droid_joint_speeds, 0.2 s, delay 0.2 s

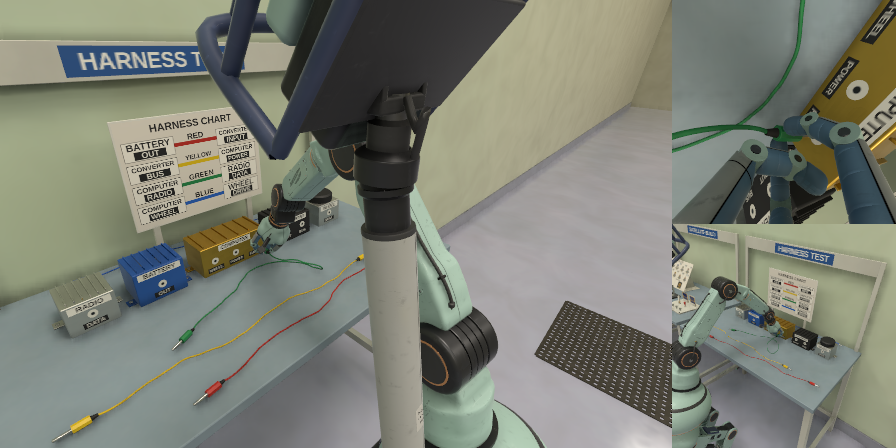R joints 8 22 98 16 20 -22, 605 -66 48, 50 1 -87, 87 1 50, 19, tips 0 28 101, 12 2 142, -13 1 142. Torso joints 177. Base. Camera -201 460 638, 61 -64 -46, -71 -70 2

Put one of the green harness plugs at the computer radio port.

[-0.01, 0.09, -0.17, -0.07, 0.07, 0.08, 0.97, 0.000, 0.000, 0.000, 0.000, 0.000, 0.000, 0.000, 0.000, 0.000, 0.000, 0.000, 0.000, 0.00]
